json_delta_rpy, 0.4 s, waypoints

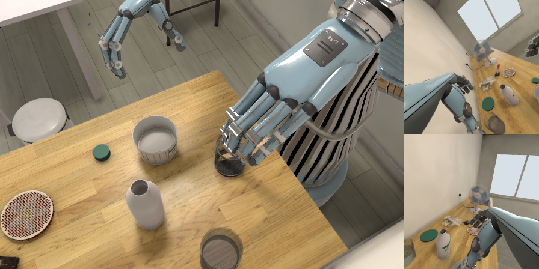R 659 -148 313, 9 53 -84, 99 -14 1, 108, tips 16 23 126, 25 155 127, 7 155 127, -11 156 122, -28 156 103. L 640 130 396, 0 0 -100, -100 7 0, 108, tips 16 -23 126, 25 -155 127, 7 -155 127, -11 -156 122, -28 -156 103. Camera 892 274 806, -34 -39 -86, -76 65 1

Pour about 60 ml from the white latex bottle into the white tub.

{"right": {"position": {"x": 81.5, "y": 50.0, "z": -13.6}, "rotation": {"roll": 12.3, "pitch": -1.8, "yaw": -3.9}, "middle": {"middle_x": 0.0, "middle_y": -0.1, "middle_z": 0.0}}, "left": {"position": {"x": 0.1, "y": 0.1, "z": 0.0}}}
